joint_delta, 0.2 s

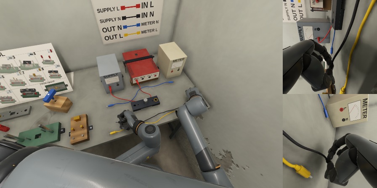R joints -1 12 -24 101 -29 -53 5, 572 -220 31, 31 -51 -80, 92 38 12, 0, tips 17 34 107, 25 56 109, 6 44 64, -13 42 57. L joints -15 8 -51 102 -70 -107 46, 332 176 35, -17 76 -63, -92 -35 -17, 0, tips 16 -34 108, 25 -56 110, 6 -45 64, -14 -42 57. Torso joints 740. Base. Head 12 55. Camera 121 15 634, 56 12 -82, 21 -98 0

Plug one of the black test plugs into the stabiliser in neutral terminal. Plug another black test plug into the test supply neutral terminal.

R512514482527550484451500t503509496i499491494m500501499r500501499 L497530497543513537480501t503490495i499510494m500500500r500500500 B500500500 E500500
